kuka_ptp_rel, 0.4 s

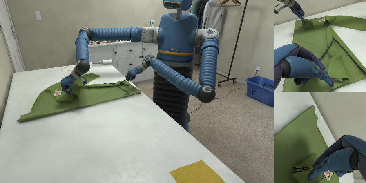R joints 98 70 -108 104 46 -89 83, 679 -625 75, -19 -25 -95, 64 -76 7, 5, tips 11 18 145, 17 36 140, 6 40 71, -9 35 58. L joints 64 7 -89 129 31 -74 92, 297 -313 72, -30 -40 -86, -80 60 0, 13, tips 17 -22 144, 15 -64 142, 6 -34 80, -9 -31 70. Torso joints 331. Camera 1633 191 682, -85 -28 -45, -32 95 1

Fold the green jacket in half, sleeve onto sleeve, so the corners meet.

R: PTP_REL {A1 4.40, A2 11.04, A3 1.95, A4 10.46, A5 -2.09, A6 -3.17, A7 6.20}
R: GRIP(0.0)
R: SET_thumb({thumb_x -0.5, thumb_y 1.1, thumb_z -0.4})
R: SET_index({index_x -0.3, index_y -1.0, index_z -0.3})
L: PTP_REL {A1 0.07, A2 0.00, A3 0.09, A4 -0.01, A5 0.13, A6 0.02, A7 -0.06}
L: GRIP(12.2)
